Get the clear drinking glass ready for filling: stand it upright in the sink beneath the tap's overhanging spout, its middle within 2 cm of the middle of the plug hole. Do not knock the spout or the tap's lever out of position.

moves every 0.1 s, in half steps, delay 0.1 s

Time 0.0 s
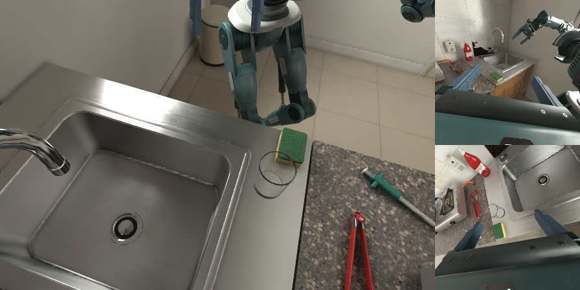C557 R509572355502574432414536536110e449540440 L632570390409507459460515591110e685610473

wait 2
R501504493500498500500
R502508483502496499500e494516478
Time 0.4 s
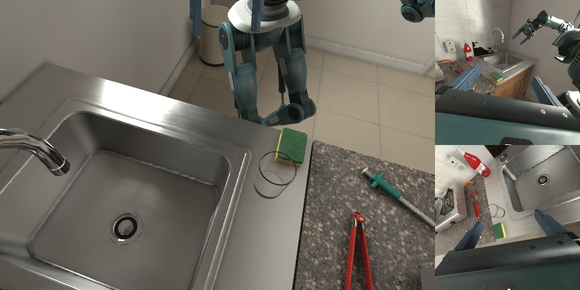C557 R509572355502574432414536536110e449540440 L632570390409507459460515591110e685610473

R502514471503494498500e492530461
R505520460503490498500e491538452
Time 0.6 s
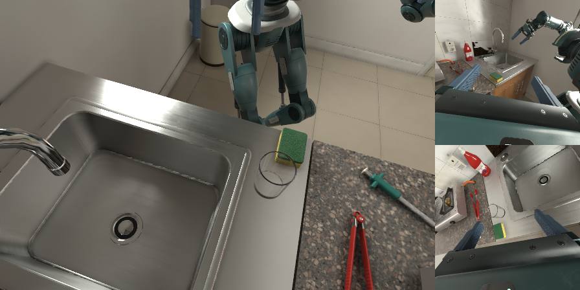C557 R509573354504574433413536535110e449542438 L632570390409507459460515591110e685610473

R510530453506486499500e494542441
R515540446508484502500e498550428
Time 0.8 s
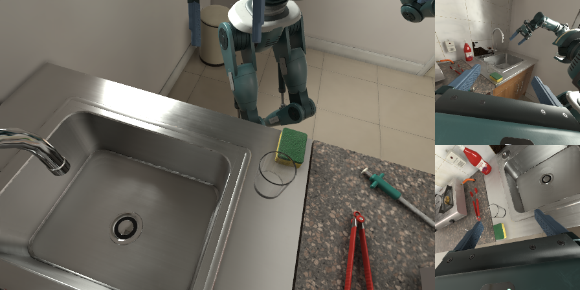C557 R510575350507575434413536532110e448546432 L632570390409507459460515591110e685610473

R523548439507482505500e507552418
R534556437508480507500e514550414
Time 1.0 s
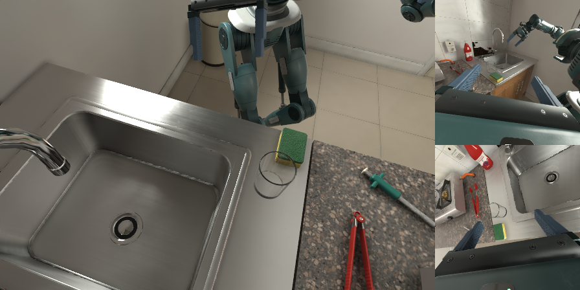C557 R512579344510577437411535528110e447551425 L632570390409507459460515591110e685610473

R541562438509476511500e526548407
R549566440509474516500e533546408
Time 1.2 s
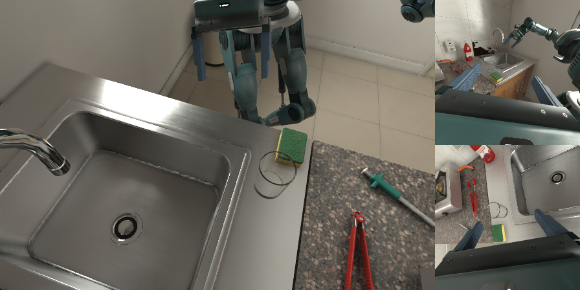C557 R515585337513579440408532522110e449557415 L632570390409507459460515591110e685610473

R556568445508474518500e541542410
R559564453506474519500e547536416
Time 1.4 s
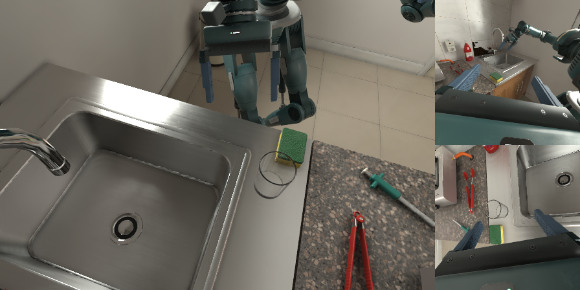C557 R520592330514582445404526514110e453562405 L632570390409507459460515591110e685610473

R558558460505474520500e547528425
R555552467503476521500e549518436
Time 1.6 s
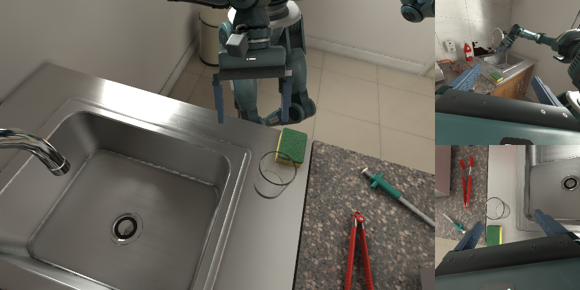C557 R527600325513585449402518505110e458566396 L632570390409507459460515591110e685610473

R549542473502480520500e545510445
R542532481501484518500
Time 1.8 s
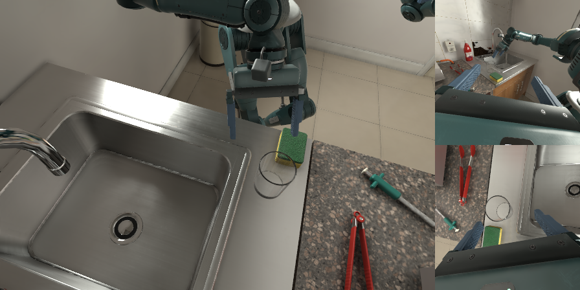C557 R533606321511586451401510496110e463568388 L632570390409507459460515591110e685610473

R529520486500488512500
R517512493499492507500
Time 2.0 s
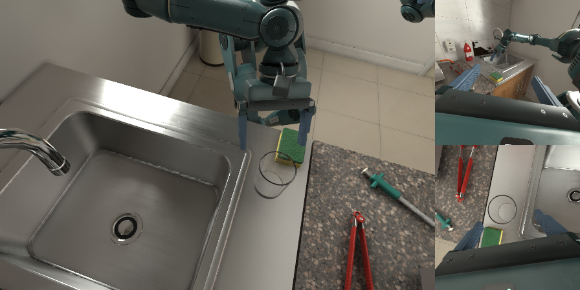C557 R538609319508587452401503489110e468569383 L632570390409507459460515591110e685611473

hold
hold
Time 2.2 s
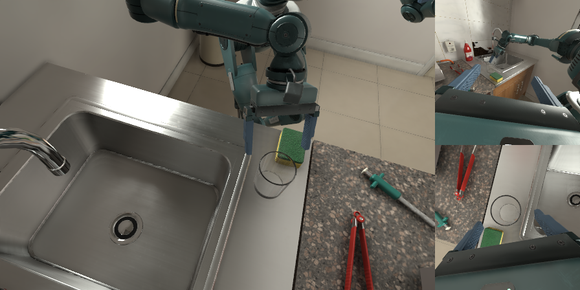C557 R540611318507588452401500486110e470570381 L632570390409507459460515591110e685610473

hold
R501514493
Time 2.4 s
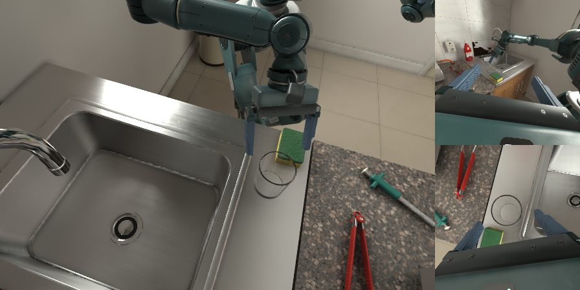C557 R540611318507588452401500485110e470570381 L632570390409507459460515591110e685611473

R503530485
R502550476
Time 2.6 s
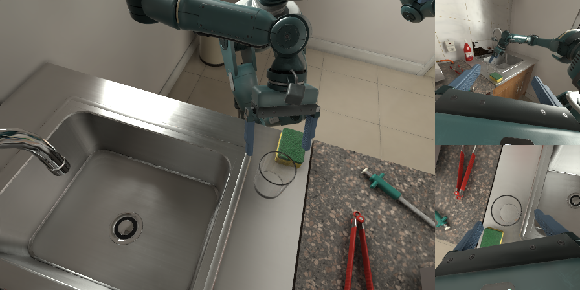C557 R540612318507587452401500486110e470570381 L632570390409507459460515591110e685611473

R503560469
R505560468
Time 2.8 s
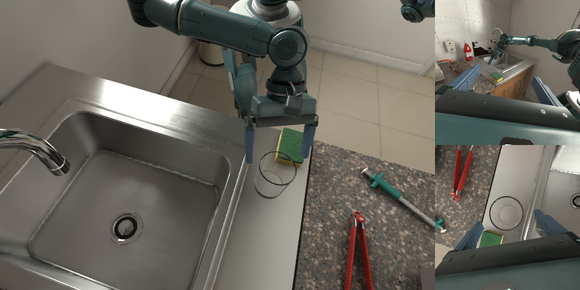C557 R541617315507588452401500486110e471572380 L632570390409507459460515591110e685611473

R505550472
R504534482
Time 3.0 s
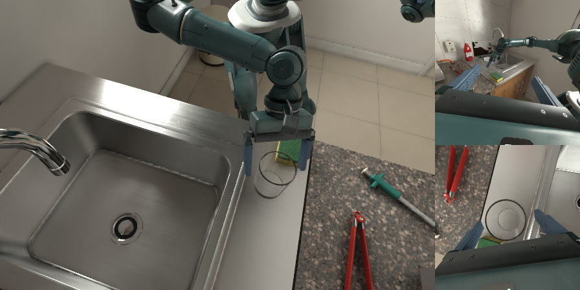C557 R541624312507588452401500486110e473574379 L632570390409507459460515591110e685611473

R500522488
R501510493
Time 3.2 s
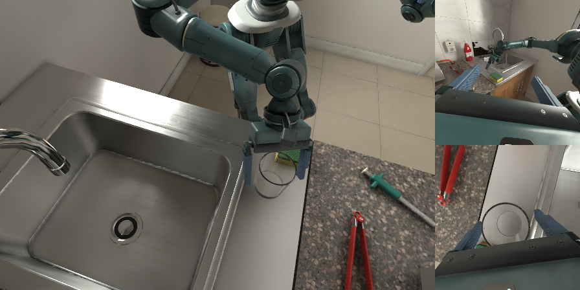C557 R541628309507588452401500486110e474575378 L632570390409507459460515591110e685611473

hold
hold
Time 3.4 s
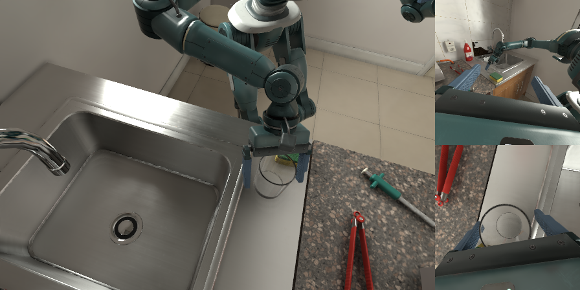C557 R541630309507588452401500486110e475576378 L632570390409507459460515591110e685611473

hold
R500500500500500500460
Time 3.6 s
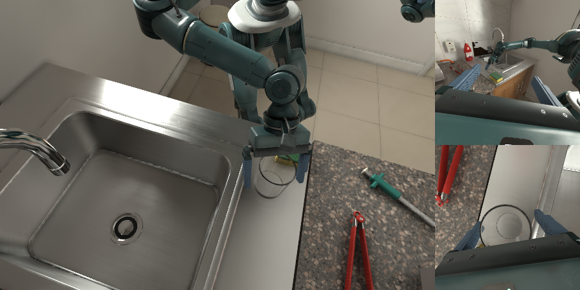C557 R542630308507588452401500486110e475576378 L632570390409507459460515591110e685611473

R500500500500500500460
R500500500500500500463
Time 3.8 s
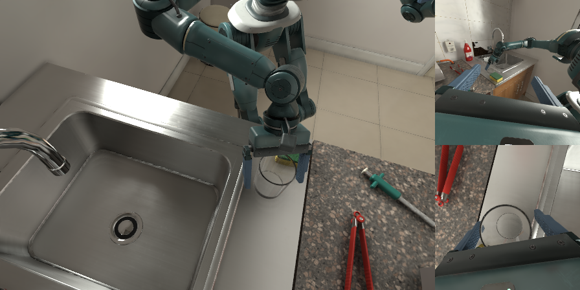C557 R542630308507588452401500486105e475576378 L632570390409507459460515591110e685611473

hold
hold
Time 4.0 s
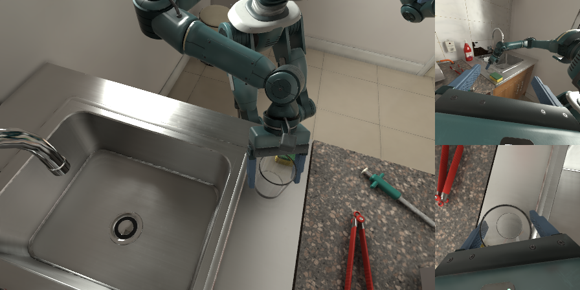C557 R542630308507588452401500486087e475576378 L632570390409507459460515591110e685611473

hold
hold
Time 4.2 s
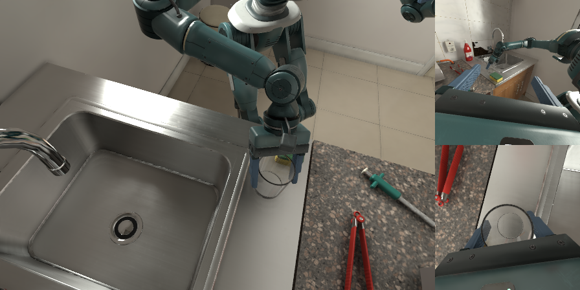C557 R542630308507588452401500486080e475576378 L632570390409507459460515591110e685611473

hold
hold
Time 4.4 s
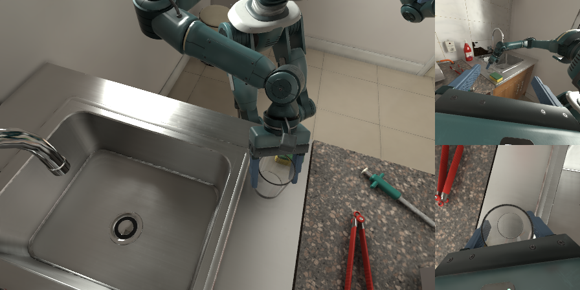C557 R542630308507588452401500486079e475576378 L632570390409507459460515591110e685611473

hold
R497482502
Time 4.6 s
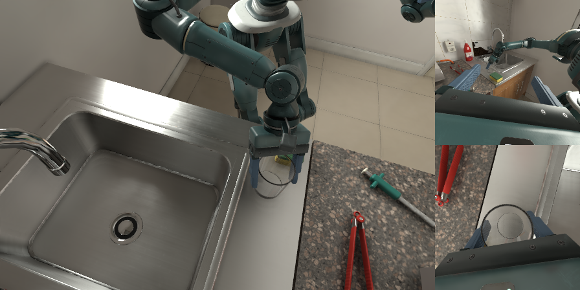C557 R542630308507588452401500486079e475576378 L632570390409507459460515591110e685611473

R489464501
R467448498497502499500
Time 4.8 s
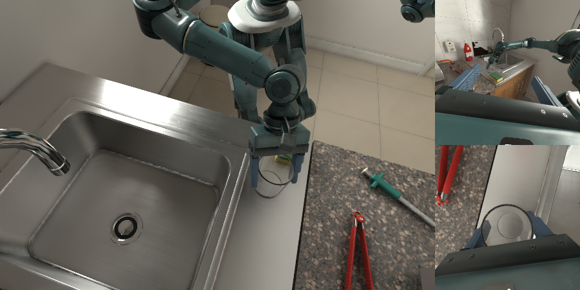C557 R541629309507588452401500486079e475575378 L632570390409507459460515591110e685611473

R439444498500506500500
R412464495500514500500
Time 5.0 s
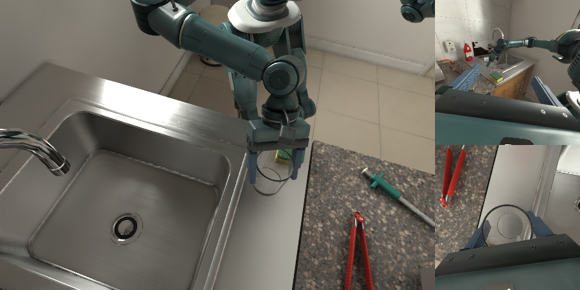C557 R538623308507587452401500486080e472574379 L632570390409507459460515591110e685611473

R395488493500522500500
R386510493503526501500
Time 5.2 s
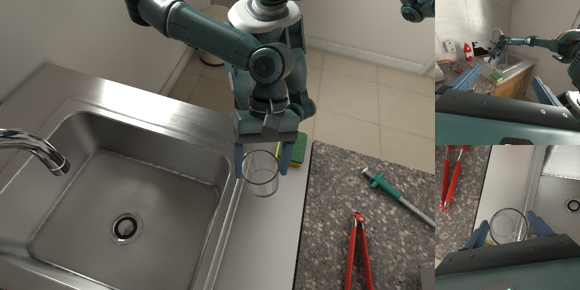C557 R529618308505587451400501491084e468571383 L632570390409507459460515591110e685611473

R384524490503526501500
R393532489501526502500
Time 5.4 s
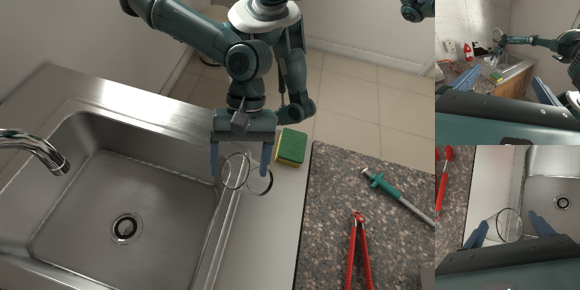C557 R517618307501587451400501500087e463570388 L632570390409507459460515591110e685611473

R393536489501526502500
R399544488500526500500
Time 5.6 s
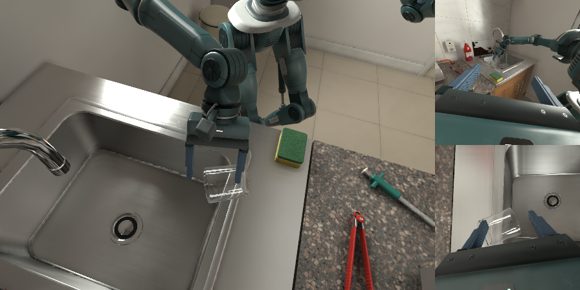C557 R505621305496587452401501510086e460569392 L632570390409507459460515591110e685611473

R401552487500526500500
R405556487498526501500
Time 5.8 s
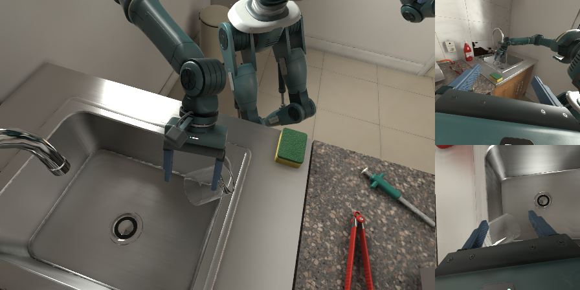C557 R494626304491588453402501520084e459569394 L632570390409507459460515591110e685611473

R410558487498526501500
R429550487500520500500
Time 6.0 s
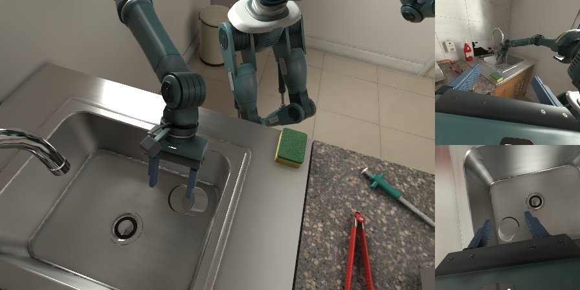C557 R483632302486588454404501529068e458569395 L632570390409507459460515591110e685611473

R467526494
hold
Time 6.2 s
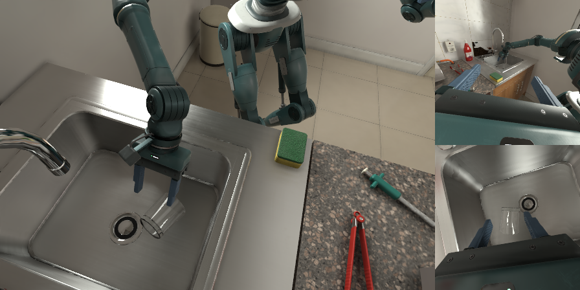C557 R475638301483588455407501537068e459570394 L632570390409507459460515591110e685611473

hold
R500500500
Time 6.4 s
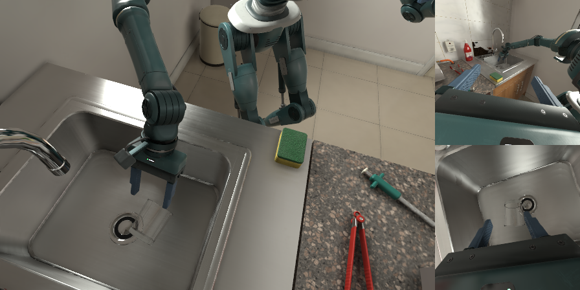C557 R474639301482588455407501538068e459570394 L632570390409507459460515591110e685611473

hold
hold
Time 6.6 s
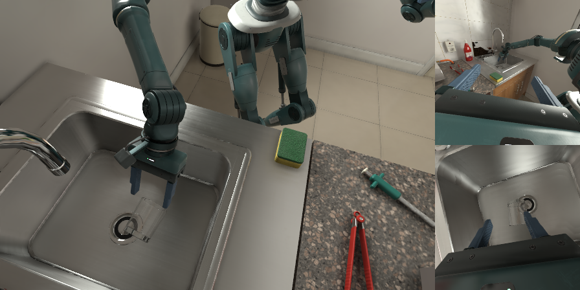C557 R474639301482588455407501538068e459570394 L632570390409507459460515591110e685611473

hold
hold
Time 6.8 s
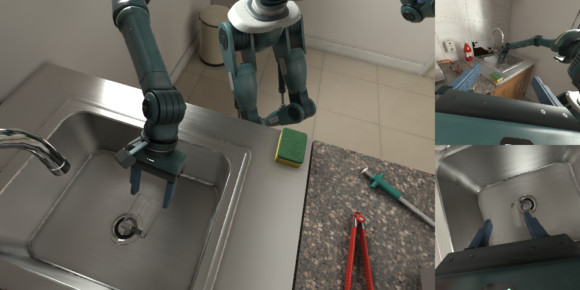C557 R474639301482588455407501538068e459570394 L632570390409507459460515591110e685611473

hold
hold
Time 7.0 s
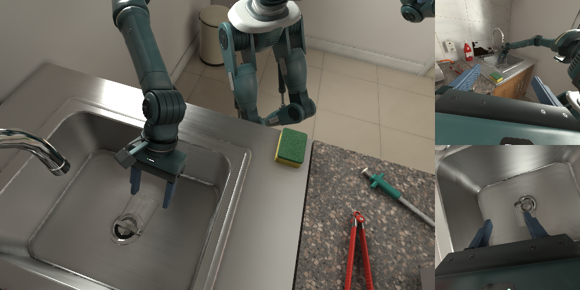C557 R474639301482588455407500538068e459570394 L632570390409507459460515591110e685611473

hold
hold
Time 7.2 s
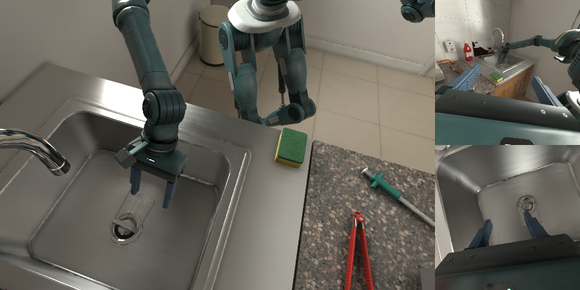C557 R474639301482588455407500538068e459570394 L632570390409507459460515591110e685611473

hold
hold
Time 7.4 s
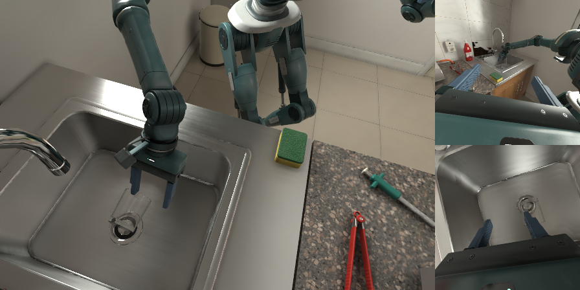C557 R474639301482588455407500538068e459570394 L632570390409507459460515591110e685611473

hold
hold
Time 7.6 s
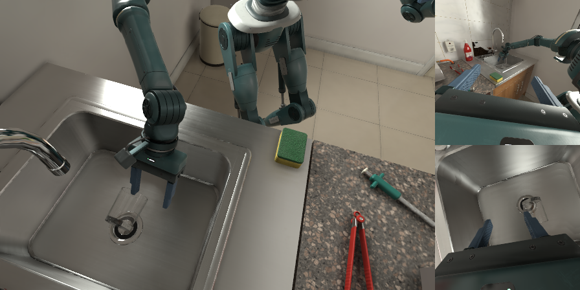C557 R474639301482588455407500538068e459570394 L632570390409507459460515591110e685611473

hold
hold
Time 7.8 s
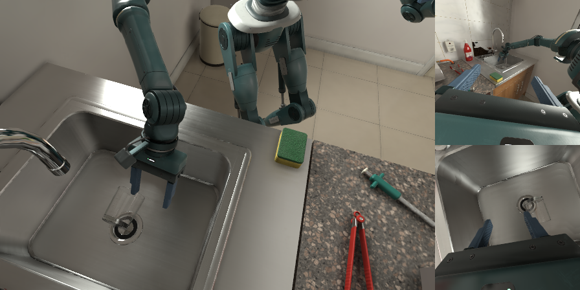C557 R474639301482588455407501538068e459570394 L632570390409507459460515591110e685611473

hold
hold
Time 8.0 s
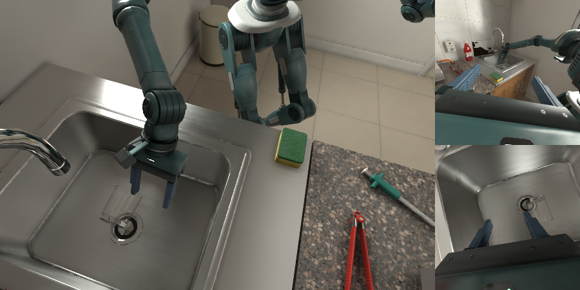C557 R474639301482588455407501538068e459570394 L632570390409507459460515591110e685611473

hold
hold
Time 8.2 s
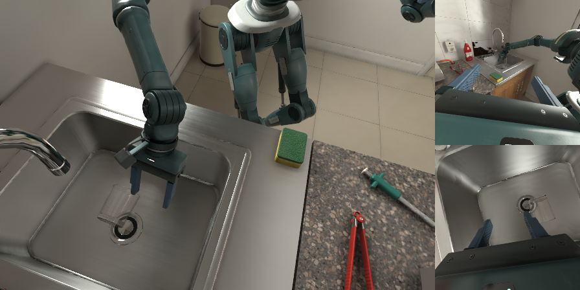C557 R474639301482588455407501538068e459570394 L632570390409507459460515591110e685611473

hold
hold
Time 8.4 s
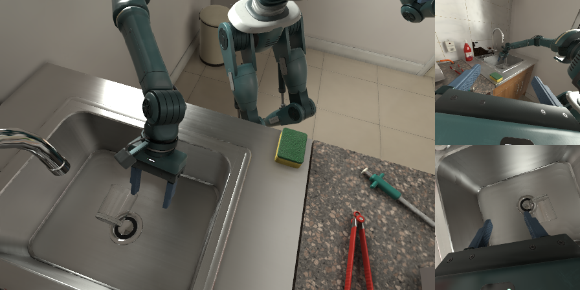C557 R474639301482588455407501538068e459570394 L632570390409507459460515591110e685611473

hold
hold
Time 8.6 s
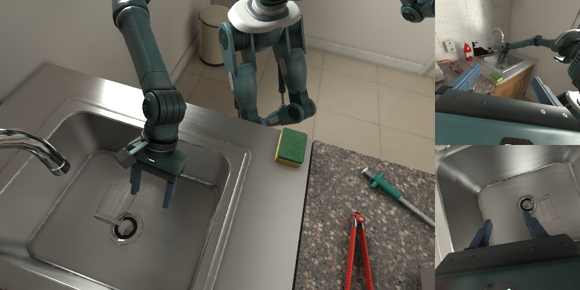C557 R474639301482588455407500538068e459570394 L632570390409507459460515591110e685611473

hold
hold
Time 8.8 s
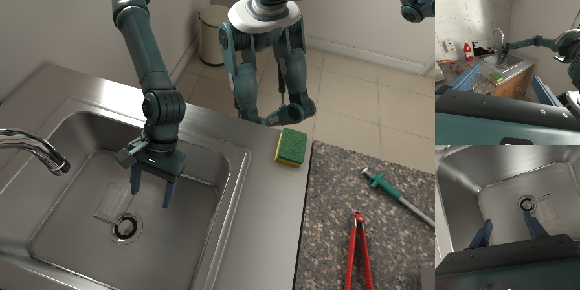C557 R474639301482588455407500538068e459570394 L632570390409507459460515591110e685611473

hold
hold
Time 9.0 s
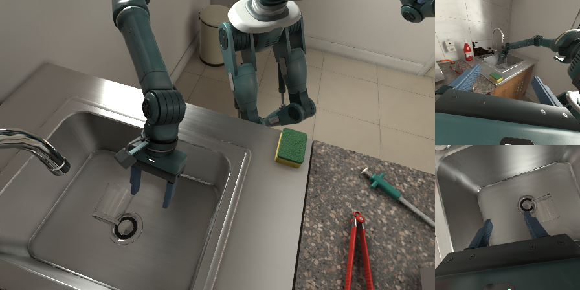C557 R474639301482588455407500538068e459570394 L632570390409507459460515591110e685611473

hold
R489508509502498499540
